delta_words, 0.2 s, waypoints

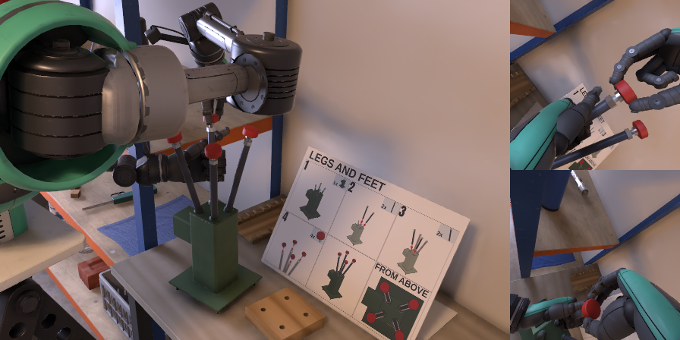R -84 501 1144, 1 98 -20, 22 20 96, 24, tips 14 27 124, 24 65 125, 6 65 125, -9 40 60, -21 39 54. L -41 580 1095, 87 -15 -47, -49 -18 -85, 0, tips 65 -97 78, 23 -44 57, 5 -45 54, -12 -44 55, -28 -43 63. Base. Camera 897, 1 48 88, 100 -1 0

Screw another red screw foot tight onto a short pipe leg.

R left 2 up 1 cw 29 tipright 6 close 13t500501500i501500500m500500499r500500502l500500501 L left 2 down 2 near 1 tipaway 1 tipleft 1t500502502i500499499m500498499r500499497l500500499 B500500500
